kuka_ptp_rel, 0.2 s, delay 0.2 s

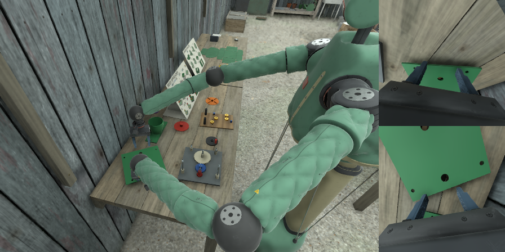R joints 71 1 -88 44 88 -74 -75, 948 142 60, -9 20 -98, 90 43 0, 70. L joints 72 54 -96 88 90 -53 145, 835 350 55, 13 -30 -95, 92 40 0, 70. Torso joints 810. Base. Camera 484 891 944, 17 -73 -66, -97 -24 2

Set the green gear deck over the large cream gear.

R: PTP_REL {A1 -0.77, A2 3.01, A3 -0.10, A4 8.03, A5 -4.05, A6 3.01, A7 18.24}
L: PTP_REL {A1 0.01, A2 -1.91, A3 0.93, A4 -3.16, A5 1.76, A6 -4.82, A7 -14.75}
